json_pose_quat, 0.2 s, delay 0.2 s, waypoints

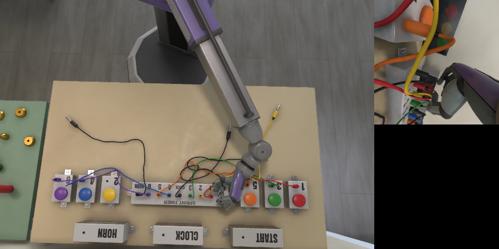R 692 480 99, 54 -74 -41, 82 57 5, 8, tips 18 28 104, 18 67 106, 6 36 87, -9 32 78, -18 32 71. Base. Camera 711 386 1120, -21 -9 -97, -38 92 0
{"arm": {"position": [0.692, 0.480, 0.099], "rotation": [0.493, 0.401, 0.737, -0.232], "gripper": 0.008, "thumb": [0.018, 0.028, 0.104], "index": [0.018, 0.067, 0.106], "middle": [0.006, 0.036, 0.087], "ring": [-0.009, 0.032, 0.078], "little": [-0.018, 0.032, 0.071]}, "base": [0.000, 0.000, 0.000]}

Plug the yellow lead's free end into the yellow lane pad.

{"arm": {"position": [0.692, 0.480, 0.098], "rotation": [0.491, 0.401, 0.738, -0.232], "gripper": 0.009, "index": [0.017, 0.067, 0.105], "middle": [0.006, 0.037, 0.087]}}
